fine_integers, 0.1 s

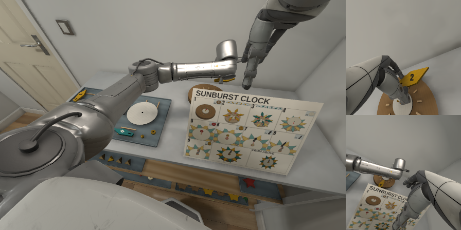R 450 1 1247, 0 0 -100, 100 0 0, 104, tips 9 -10 133, 25 112 135, 7 113 135, -11 113 131. L 807 69 976, 5 -15 -99, -91 -41 2, 13, tips 16 -30 122, 18 -70 124, 7 -48 70, -11 -45 62. Base. Head 26 49. Camera 127 34 1401, 58 29 -76, 44 -90 0
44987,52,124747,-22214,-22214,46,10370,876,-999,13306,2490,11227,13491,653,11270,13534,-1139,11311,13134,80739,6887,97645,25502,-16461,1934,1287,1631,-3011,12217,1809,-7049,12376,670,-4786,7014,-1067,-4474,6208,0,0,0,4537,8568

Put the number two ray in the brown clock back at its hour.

44977,18,124731,-22207,-22214,40,10370,876,-993,13308,2491,11221,13493,655,11266,13535,-1140,11305,13136,81783,5174,92835,27132,-14052,2323,0,1625,-3464,12108,1881,-6566,12228,672,-4788,7006,-1065,-4477,6201,-9,7,4,4537,8568
